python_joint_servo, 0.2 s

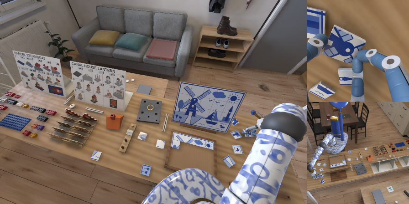R joints -10 66 -27 63 30 58 29, 659 -28 44, 0 1 -100, 68 -73 -1, 32, tips 0 -57 148, 6 4 146, -7 3 146. Torso joints 534. Base. Head 45 54. Camera -7 203 790, 42 42 -81, 71 -71 0
arm.servo_j([-0.183, 1.147, -0.465, 1.100, 0.517, 1.004, 0.501])
arm.gripper.move(0.032)
arm.move_thumb(0.000, -0.057, 0.148)
arm.move_index(0.006, 0.004, 0.146)
arm.move_middle(-0.007, 0.003, 0.146)
torso.move(0.534)
base.move(0.000, 0.000, 0.000)
head.move(0.785, 0.936)

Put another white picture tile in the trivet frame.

arm.servo_j([-0.272, 0.981, -0.428, 1.397, 0.470, 0.878, 0.224])
arm.gripper.move(0.017)
arm.move_thumb(0.000, -0.054, 0.149)
arm.move_index(0.002, 0.001, 0.143)
arm.move_middle(-0.002, 0.001, 0.144)
